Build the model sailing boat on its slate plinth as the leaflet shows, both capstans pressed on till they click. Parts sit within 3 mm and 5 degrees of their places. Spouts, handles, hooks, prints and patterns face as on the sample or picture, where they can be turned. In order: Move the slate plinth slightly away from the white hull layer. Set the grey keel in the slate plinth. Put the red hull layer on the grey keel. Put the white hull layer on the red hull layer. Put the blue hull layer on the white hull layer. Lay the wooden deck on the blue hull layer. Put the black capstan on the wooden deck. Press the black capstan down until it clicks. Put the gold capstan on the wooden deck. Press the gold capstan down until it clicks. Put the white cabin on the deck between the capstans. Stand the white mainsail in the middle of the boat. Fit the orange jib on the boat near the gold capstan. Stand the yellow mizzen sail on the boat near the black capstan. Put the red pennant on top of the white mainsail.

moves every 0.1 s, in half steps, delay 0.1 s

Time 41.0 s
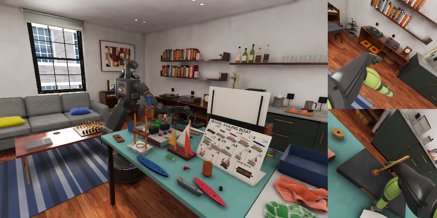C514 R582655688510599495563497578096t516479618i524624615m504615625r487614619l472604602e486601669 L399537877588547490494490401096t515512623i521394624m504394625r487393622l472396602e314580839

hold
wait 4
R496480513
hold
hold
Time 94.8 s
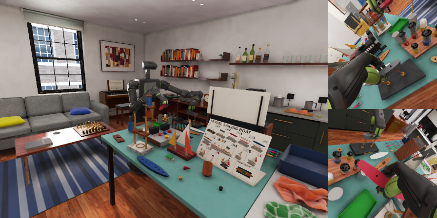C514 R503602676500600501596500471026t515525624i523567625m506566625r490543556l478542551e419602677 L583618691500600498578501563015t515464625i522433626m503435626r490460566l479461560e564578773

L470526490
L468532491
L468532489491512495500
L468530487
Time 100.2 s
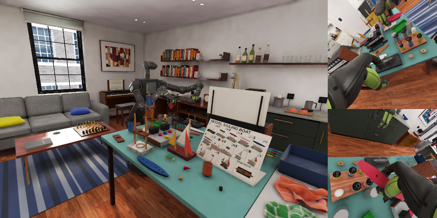C514 R525602696500600501600500500026t515525624i523567625m506566625r490543556l478542551e445602673 L598597735500600499556501583037t515479624i524428626m507427625r490460566l479461560e557569805

B499492572
B499492574
B499493578
B499492580
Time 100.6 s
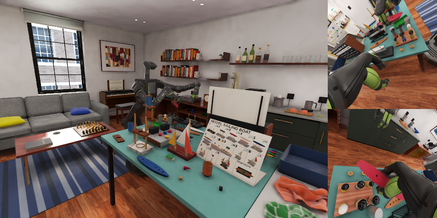C514 R537602715500600501598500522026t515525624i523567625m506566625r490543556l478542551e463602675 L600597768501600499537501593037t515479624i524428626m507427625r490460566l479461560e545569828

B498492581
B498492582
L478484477 B499491585
B499491585
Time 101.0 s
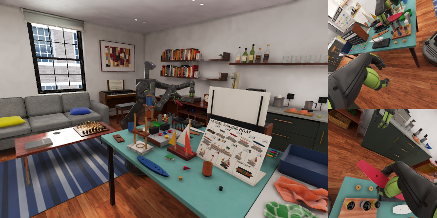C514 R545602739500600500589500545026t515525624i523567625m506566625r490543556l478542551e484602682 L593597806501600499513501599037t515479624i524428626m507427625r490460566l479461560e525569851

B499491586
B498492584
L493490483 B498491585
L512512510498502500500 B496493585
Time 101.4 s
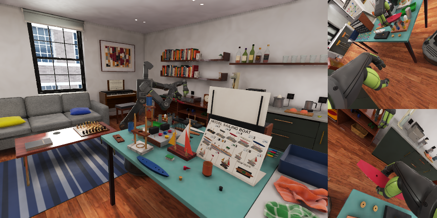C514 R545601762500600501575499566026t515525624i523567625m506566625r490543556l478542551e504602694 L574594838504600501490500599037t515479624i524428626m507427625r490460566l479461560e500569867

L520538550493492509500 B497494585
L517540560491490509500 B499494583
L508528541 B500492579
R502504500 L504506512500496502500 B500491575
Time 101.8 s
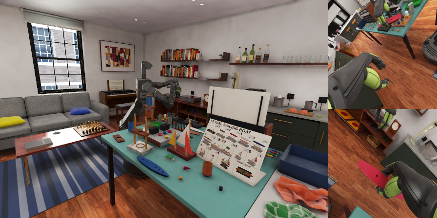C514 R541602791500600500555500583026t515525624i523567625m506566625r490543556l478542551e518600717 L550596871502600499464501593037t515479624i524428626m507427625r490460566l479461560e475567875

L501494494 B499491571
L497496496502500500500 B499491569
B499492565
B499493561
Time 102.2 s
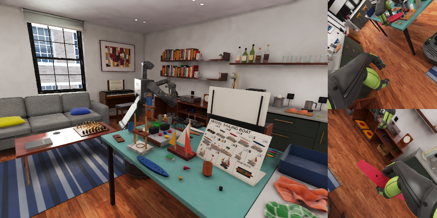C514 R533602810500600501536500593026t515525624i523567625m506566625r490543556l478542551e526600734 L524596892502600500443501582037t515479624i524428626m507427625r490460566l479461560e450566879

B499495557
B499495552
B499495547
B499496542
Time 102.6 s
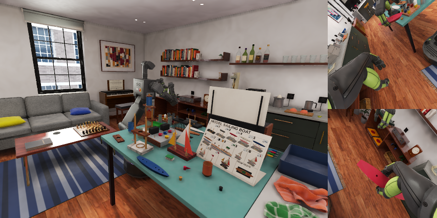C514 R523602826500600500519500598026t515525624i523567625m506566625r490543556l478542551e529600749 L500597904501600500430501571037t515479624i524428626m507427625r490460566l479461560e429566878

B499497536
B499497531
B500497525
B500498519
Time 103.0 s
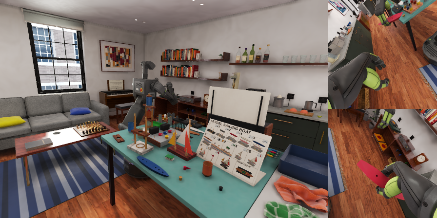C514 R515602834500600500508500600026t515525624i523567625m506566625r490543556l478542551e530600758 L483597909501600500422501562037t515479624i524428626m507427625r490460566l479461560e416566875

B500499513
B500499507
hold
hold
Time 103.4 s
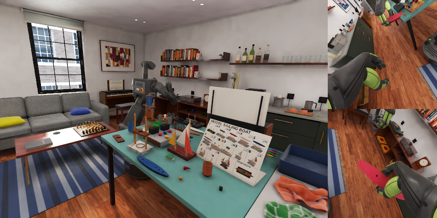C514 R512602837500600500504500600026t515525624i523567625m506566625r490543556l478542551e530600762 L476597911501600500419501559037t515479624i524428626m507427625r490460566l479461560e411566874

hold
hold
R505500491500502498500 L496502503
R519502481500504498500
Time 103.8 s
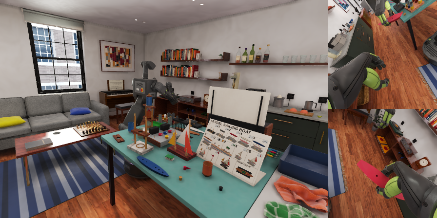C514 R512602837500600500504500600026t515525624i523567625m506566625r490543556l478542551e530600762 L477597911501600500419501559037t515479624i524428626m507427625r490460566l479461560e411566874

R541506463500506498500
R559510448500510498500
R567510435500512498500
R569510424500514498500
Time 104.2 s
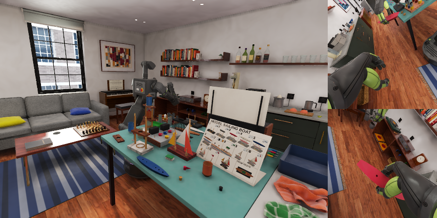C514 R521603829501600500509499600026t515525624i523567625m506566625r490543556l478542551e535602753 L476597911501600500419501559037t515479624i524428626m507427625r490460566l479461560e411566874

R564510417500514498500
R557510412499514496500
R551510409499516496500
R544508408500516498500
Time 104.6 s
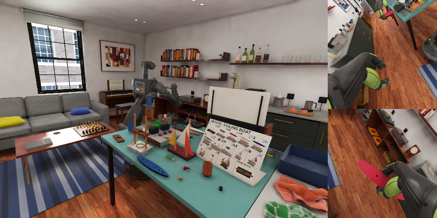C514 R536605811503600501519499598026t515525624i523567625m506566625r490543556l478542551e540604734 L476596911501600500419501559037t515479624i524428626m507427625r490460566l479461560e411566874

R542508406500514498500 L499502504
R540510407499514496500e486488348
R540510407499514496500e475484350
R540508409497514496500e467478351
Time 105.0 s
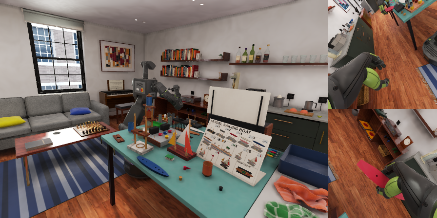C514 R546607790505600502531497595026t515525624i523567625m506566625r490543556l478542551e541603710 L476596911501600500419501559037t515479624i524428626m507427625r490460566l479461560e411566874

R540508409499514496500e452476362
R540508409499514496500
R542510406499514496500
R544508406499516496500
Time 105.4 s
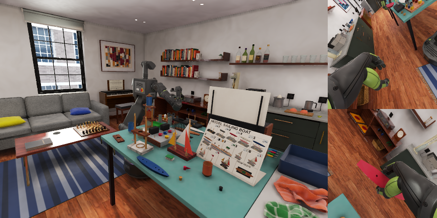C514 R556609768508600501541495591026t515525624i523567625m506566625r490543556l478542551e533599685 L476596911501600500419501559037t515479624i524428626m507427625r490460566l479461560e411566874

R545510402497516496500
R543510402498516498500
R543510402500516498500
R543510402500516498500
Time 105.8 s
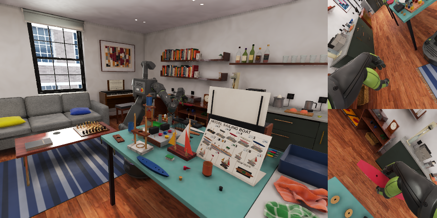C514 R567610747511599501550494586026t515525624i523567625m506566625r490543556l478542551e518601672 L476596911501600500419501559037t515479624i524428626m507427625r490460566l479461560e411566874

R543512400500516498500
R539512401499516496500
R533510400499516496500
R525508399499516496500
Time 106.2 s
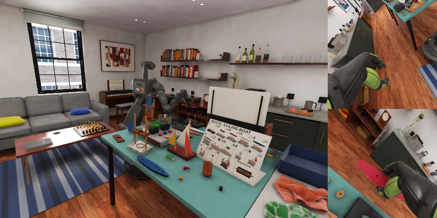C514 R577612725513599500560492580026t515525624i523567625m506566625r490543556l478542551e506605668 L476596911501600500419501559037t515479624i524428626m507427625r490460566l479461560e411566874

R516508396499516496500
R508510397500514498500
R504518406502512498500
R502528425500510498500
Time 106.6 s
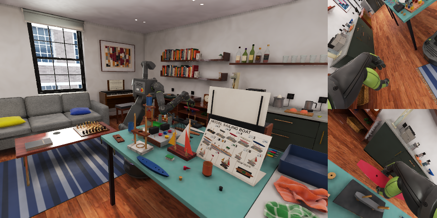C514 R581614702515599499568490572026t515525624i523567625m506566625r490543556l478542551e496607666 L476596911501600500419501559037t515479624i524428626m507427625r490460566l479461560e411566874

R499532458500506498500
R498530488
R496518503
hold
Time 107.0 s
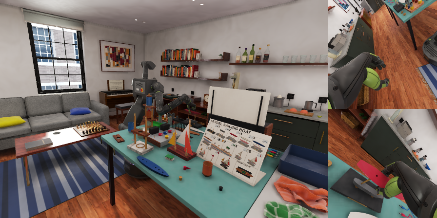C514 R582621691516599499571489569026t515525624i523567625m506566625r490543556l478542551e490609666 L476596911501600500419501559037t515479624i524428626m507427625r490460566l479461560e411566874

hold
hold
R496504499
R493510497500502498500
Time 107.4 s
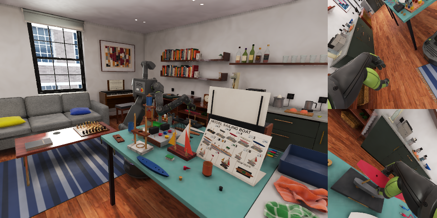C514 R582622691517599498571489569026t515525624i523567625m506566625r490543556l478542551e490609667 L476596911501600500419501559037t515479624i524428626m507427625r490460566l479461560e411566874

R494514499
R494516501
R496518501
R498526500
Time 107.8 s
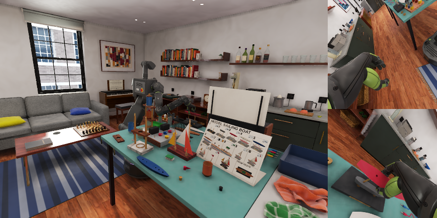C514 R581625690517598498572489568026t515526624i523567625m506566625r490543556l478542551e488611667 L476596911501600500419501559037t515479624i524428626m507427625r490460566l479461560e411566874

R496540501
R496548501
R496550501
R496546501
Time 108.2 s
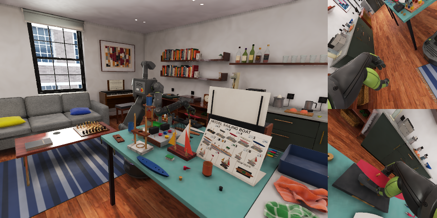C514 R581634690517598498572489568026t516526624i523566625m506566625r490543556l478542551e485613670 L476596911501600500419501559037t515479624i524428626m507427625r490460566l479461560e411566874

R496534501
R496522501
R496510501
hold
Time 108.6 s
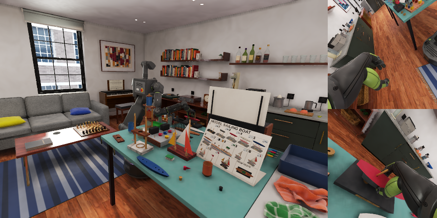C514 R581640690517598498572489568026t516526624i523567625m506566625r490543556l478542551e483615672 L476596911501600500419501559037t515479624i524428626m507427625r490460566l479461560e411566874

hold
Rt499504499i500497499m500498499
Rt500501500i500499500m500499500
Rt500499500i500501500m500501500
Rt500497500i500503500m500503500
Rt500495500i500505500m500505500
Rt500482501i500518500m500519500r500498504l501498502
Rt500482501i500520500m500520500r500499504l500499503
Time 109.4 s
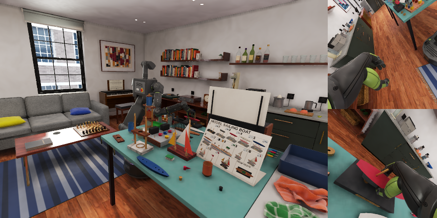C514 R581640690517598498572489568034t515522624i524571625m507570625r490543556l478542551e483615672 L476596911501600500419501559037t515479624i524428626m507427625r490460566l479461560e411566874

Ri500514500r500498507l501498506
Rm500506500
Rr500500504l500499502
Rr500500502l500500502
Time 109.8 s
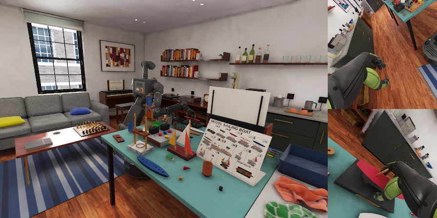C514 R581640690517598498572489568068t515506625i524588625m507589625r490541563l479540557e483615672 L476596911501600500419501559037t515479624i524428626m507427625r490460566l479461560e411566874

Rr500500502
hold
Rr500500502l500500501
Rl500500501 L499502506
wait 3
R496498503
R496488503
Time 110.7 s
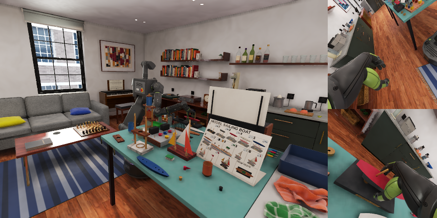C514 R581640690517598498572489568069t515505625i524588625m507589625r490541566l478540559e483615672 L476596911501600500419501559037t515479624i524428626m507427625r490460566l479461560e412566874

R498472500
R498446500
R496424501
R495414497
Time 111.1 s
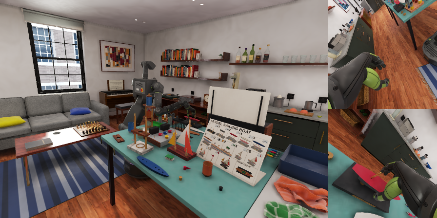C514 R582632690517598498572488568069t515505625i524588625m507589625r490541566l478540559e485613670 L476596911501600500419501559037t515479624i524428626m507427625r490460566l479461560e412566874

R496414486500500502500e551470478
R491442453501500506500
R485476417502500510500
R488504397502500510500
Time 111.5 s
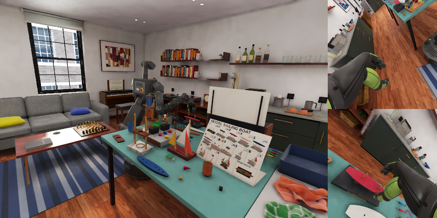C514 R580617683515599498573491568069t515505625i524588625m507589625r490541566l478540559e490607665 L476597911501600500419501559037t515479624i524428626m507427625r490460566l479461560e412566874

R496522395502500510500
R511540403502498510500
R526554417500498510500
R535568428500500510500
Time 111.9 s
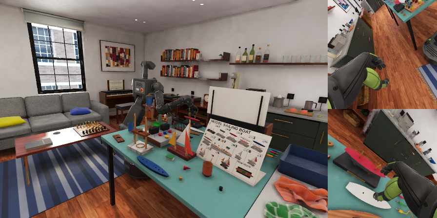C514 R581623660507600500572495569069t515505625i524588625m507589625r490541566l478540559e491602661 L476596911501600500419501559037t515479624i524428626m507427625r490460566l479461560e412566874

R541572439499500508500
R540566455499498504500
R536558468496496501500
R520544487
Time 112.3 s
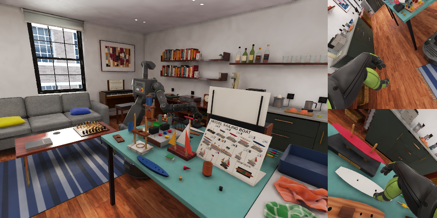C514 R590638647500600501572499569069t515505625i524588625m507589625r490541566l478540559e502598660 L476596911501600500419501559037t515479624i524428626m507427625r490460566l479461560e412566874

R507524507
R502502516
R505488519
hold
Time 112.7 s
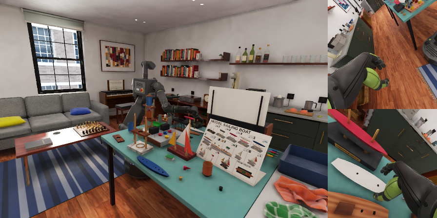C514 R591646644498600501573501568069t515505625i524588625m507589625r490541566l478540559e506597661 L476596911501600500419501559037t515479624i524428626m507427625r490460566l479461560e412566874

hold
R509484521496492490500
R507494519498492488500
R507504519
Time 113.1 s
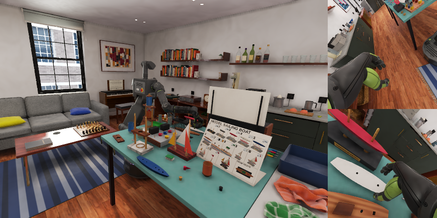C514 R591647644500600501573500568069t515505625i524588625m507589625r490541566l478540559e506597661 L476596911501600500419501559037t515479624i524428626m507427625r490460566l479461560e412566874

R507510521496492490500
R509504521496492490500
R510496523
R512484524
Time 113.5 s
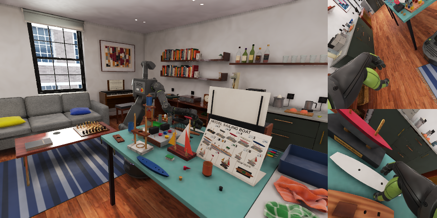C514 R591654644501600502573498568069t515505625i524588625m507589625r490541566l478540559e506599663 L476596911501600500419501559037t515479624i524428626m507427625r490460566l479461560e412566874

hold
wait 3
R514470524
R514470526
R514470528
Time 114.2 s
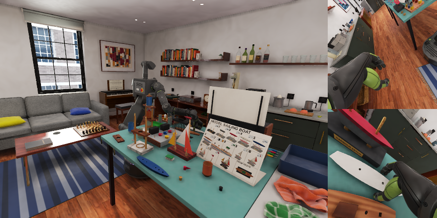C514 R591655644501600502574498568069t515505625i524588625m507589625r490541566l478540559e506600663 L476596911501600500419501559037t515479624i524428626m507427625r490460566l479461560e412566874

hold
hold
Ri500499500m500499500
Rt500504500i500495500m500495500
R512472524
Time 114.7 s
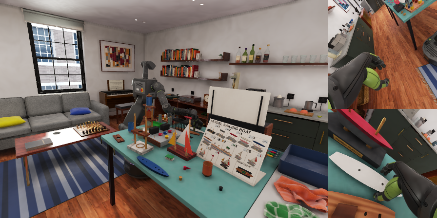C514 R591655644501600502573498568068t515505625i524588625m507588625r490541566l478540559e506600663 L476596911501600500419501559037t515479624i524428626m507427625r490460566l479461560e412566874

Ri500495500m500495500
Rt500503500i500495500m500495500
Rt500503500i500495500m500495500
Ri500495500m500495500
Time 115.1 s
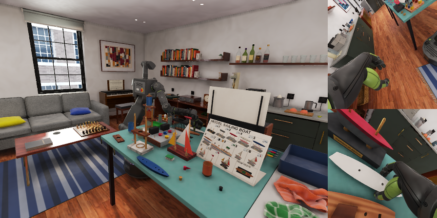C514 R591654644501600502573498568057t516509625i524581625m507582626r490541566l478540559e506600663 L476596911501600500419501559037t515479624i524428626m507427625r490460566l479461560e412566874

Rt499503500i500495500m500495500
Rt499504500i500495500m500495500
Rt500499500i500501500m500495500
Rt500501500i500499500m500499500
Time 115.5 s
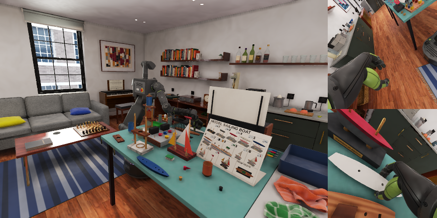C514 R591654644501600502573498568051t515511625i524577626m507576626r490541566l478540559e506600663 L476596911501600500419501559037t515479624i524428626m507427625r490460566l479461560e412566874

Rt501509499i500496499m500497499r500500499l501500499
Rt501518498i499491499m500494498r500500497l501500497
Rt501522497i499490499m499491497
Rr500500497
Rt501522497i499488498m499489497r500500497l500500498
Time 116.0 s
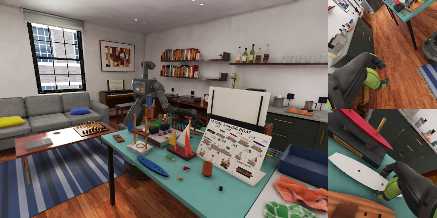C514 R591654644501600502573498568048t515513624i524576626m506575625r490541564l479540557e506600663 L476596911501600500419501559037t515479624i524428626m507427625r490460566l479461560e412566874

Rl500500498
Rm500489497r500500497l501501498
Rr500500497l501501498
hold
Rr500501497l500500498
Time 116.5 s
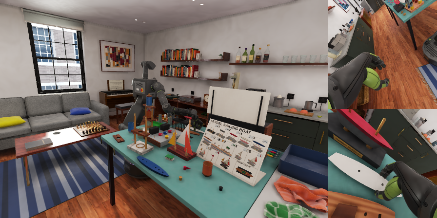C514 R591654644501600502573498568048t515512625i524576625m506575625r490541560l479540554e506600663 L476596911501600500419501559037t515479624i524428626m507427625r490460566l479461560e412566874

hold
R512474522
Rr499501498l500501499
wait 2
R512466524
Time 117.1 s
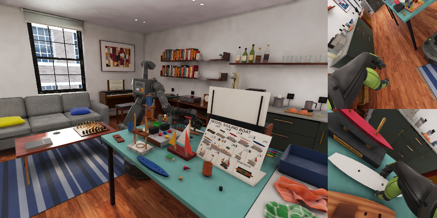C514 R591654644501600502573498568048t515512625i524576625m506575625r490542556l479541551e506600663 L476596911501600500419501559037t515479624i524428626m507427625r490460566l479461560e412566874

R512454524497492492500
R510438523
R507428521497492492500 L499502506
R507436521t501513497i500492499m500491499r500501500
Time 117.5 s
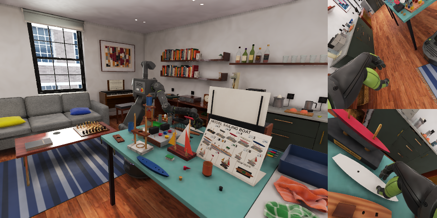C514 R591649644500600502574499568021t516530622i523566624m506566623r490542556l478541551e506599662 L476596911501600500419501559037t515479624i524428626m507427625r490460566l479461560e412566874

R508448523497494494500t501508498i500493499m500492499
R510462523t499494503i501501502m500500503r500498510l500498508
Rt499493504i501502502m500501503
R505480519497492492500t499495503i501501502m500500503
